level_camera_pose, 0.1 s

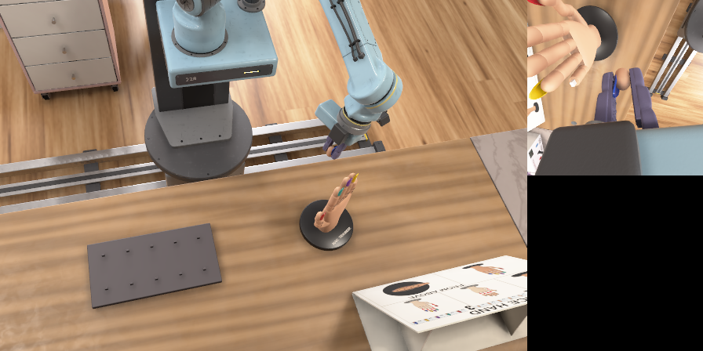R 243 890 576, -19 97 -16, -65 0 76, 15. Base. Camera 1129, 9 87 49, 100 -10 0
R561722394481597484435500576015 B500500500

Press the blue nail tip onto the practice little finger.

R570723390482597482431501572000
